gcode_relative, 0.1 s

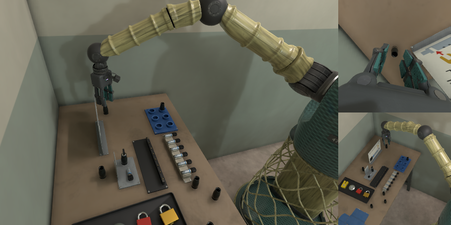R 780 -779 86, -1 0 -100, 89 46 -1, 40. Base. Camera 1059 39 676, -51 -60 -61, -80 59 9

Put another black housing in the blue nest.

G91 G1 X0.6 Y-0.1 Z-0.1
